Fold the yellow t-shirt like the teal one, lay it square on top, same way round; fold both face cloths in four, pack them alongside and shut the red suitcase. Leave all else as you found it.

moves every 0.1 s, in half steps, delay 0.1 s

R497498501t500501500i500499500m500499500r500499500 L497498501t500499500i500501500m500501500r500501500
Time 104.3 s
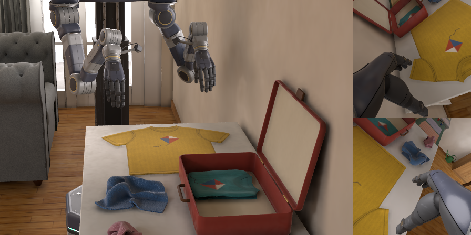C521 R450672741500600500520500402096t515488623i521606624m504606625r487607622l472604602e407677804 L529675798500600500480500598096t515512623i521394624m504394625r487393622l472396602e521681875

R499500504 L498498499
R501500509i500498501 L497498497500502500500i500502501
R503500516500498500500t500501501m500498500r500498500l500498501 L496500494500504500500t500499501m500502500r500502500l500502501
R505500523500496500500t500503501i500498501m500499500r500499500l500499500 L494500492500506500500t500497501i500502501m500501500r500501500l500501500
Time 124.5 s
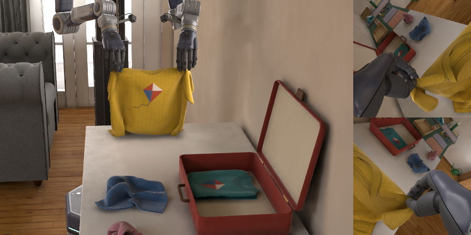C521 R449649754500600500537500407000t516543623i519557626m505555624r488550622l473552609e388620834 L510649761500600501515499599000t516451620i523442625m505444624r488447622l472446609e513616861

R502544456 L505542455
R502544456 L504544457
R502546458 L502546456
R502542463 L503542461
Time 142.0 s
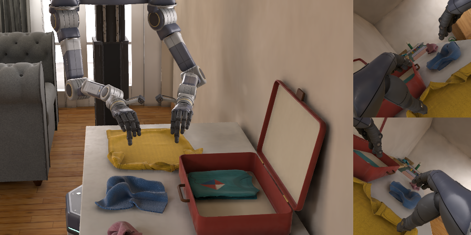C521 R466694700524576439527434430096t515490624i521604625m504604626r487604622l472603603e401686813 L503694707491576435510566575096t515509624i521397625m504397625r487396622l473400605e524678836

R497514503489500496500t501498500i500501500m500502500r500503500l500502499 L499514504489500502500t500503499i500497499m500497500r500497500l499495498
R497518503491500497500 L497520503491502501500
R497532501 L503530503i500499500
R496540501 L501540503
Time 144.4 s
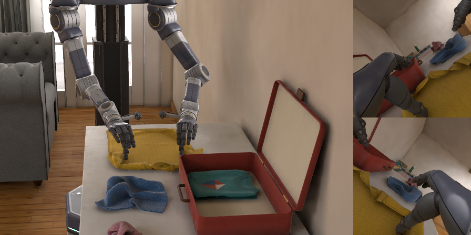C521 R460705696522571433522430433096t516488623i521605625m504606626r487607622l472605602e411685819 L510705704494571430505571571096t515512623i521394624m504394625r487393622l472396602e527676834

R469498479500510500500 L530498492500490500500
R467496480500510500500 L533498490500488500500
R468498482500510500500 L530500492500490500500
R467498484500512500500 L532500492500490500500
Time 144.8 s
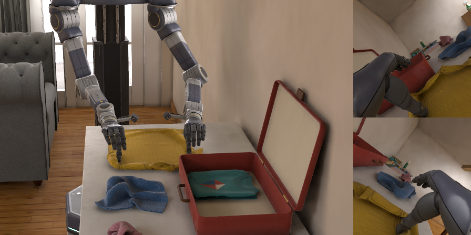C521 R454705691517571431517429431096t516488623i521605625m504606626r487607622l472605602e410684816 L517705702499571429500571571096t515512623i521394624m504394625r487393622l472396602e525677833

R469498485500512500500 L535496491498488499500
R467498484500510500500 L532498494500490500500
R467498486500510500500 L532498494500490500500
R468496489498508499500e501498492 L532496492501490498500
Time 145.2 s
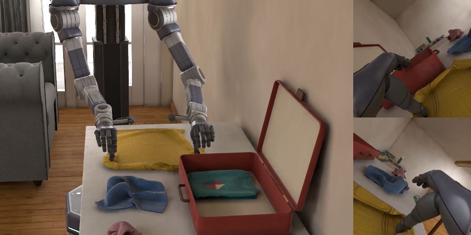C521 R446705687510571430511430430096t516488623i521605625m504606626r487607622l472605602e409684814 L525705700505571430494570571096t515512623i521394624m504394625r487393622l472396602e522677831

R468496489498508499500 L532498494501492498500
R466498488500506500500 L534498495498494499500
R466498488500506500500 L535498495498494499500
R465498490 L535496495500494500500
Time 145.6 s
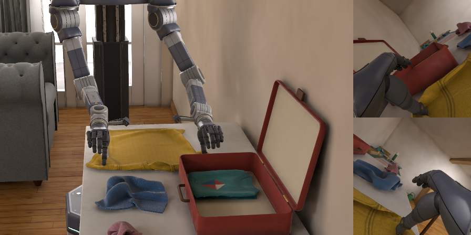C521 R439705684507571429507429430096t516488623i521605625m504606626r487607622l472605602e408683812 L533706698510571430490571570096t515512623i521394624m504394625r487393622l472396602e524675829

R467496491500504500500 L533496497500496500500
R465498492500506500500 L535496497500496500500
R467496493500506500500 L535498497500494500500
R468498493500504500500 L530498498
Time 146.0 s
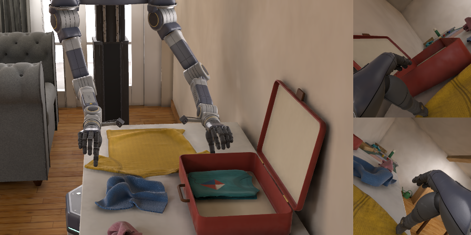C521 R432705682504571429504429430096t516488623i521605625m504606626r487607622l472605602e407683811 L541705697512571430487571570096t515512623i521394624m504394625r487393622l472396602e527671826

R472496495500504500500 L525498500500496500500
R478498497 L521496501
R485496499 L513496500
R491498501
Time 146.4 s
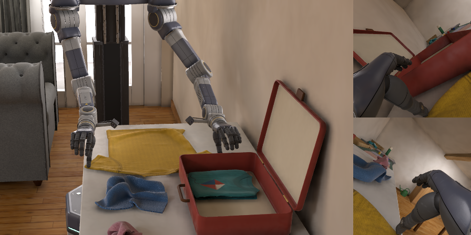C521 R427705680502571429503429429096t516488623i521605625m504606626r487607622l472605602e406683811 L547705696514571431486571569096t515512623i521394624m504394625r487393622l472396602e530668825

hold
hold
hold
hold
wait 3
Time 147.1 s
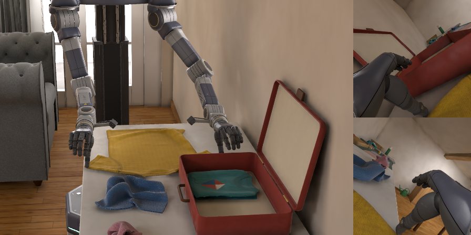C521 R426705680502571429503429429096t516488623i521605625m504606626r487607622l472605602e406683811 L548705696514571431486571569096t515512623i521394624m504394625r487393622l472396602e530668825

hold
Re487502495
Re477504492
Re475502491
Re475502491
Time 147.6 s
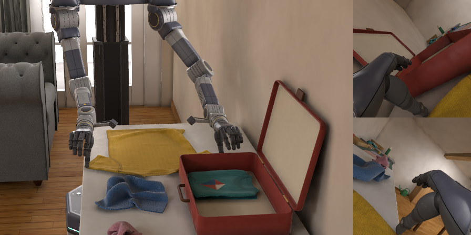C521 R426705680502571429503429429096t516488623i521605625m504606626r487607622l472605602e402684810 L548705696514571431486571569096t515512623i521394624m504394625r487393622l472396602e530668825

R499498504e475502491
Rr500499500e476500490 Li500501501m500501500r500501500l500501501
R499492508503500499500 L495492507502500501500i500501500m499500500
R501484515504498499500t499502501i500499500m500498500r500498500l500499501 L492484512504500499500t500499501i500501501m500501500r500501500
